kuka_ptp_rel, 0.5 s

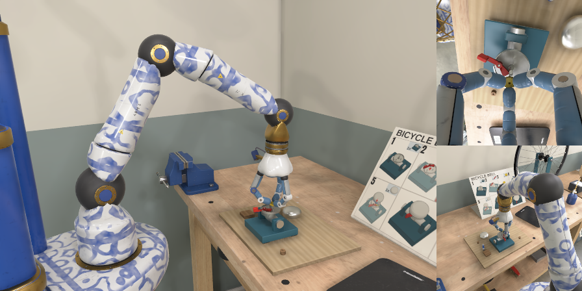R joints 17 24 -18 102 10 59 6, 434 -224 100, -4 4 -100, 71 -70 -6, 12, tips 0 -14 132, 12 7 133, -12 7 133. Torso joints 529. Base. Camera -309 -766 527, 68 68 -27, 70 -71 -4

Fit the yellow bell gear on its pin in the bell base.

PTP_REL {A1 0.04, A2 0.35, A3 0.09, A4 0.37, A5 0.16, A6 -0.71, A7 -0.10}
GRIP(0.0)
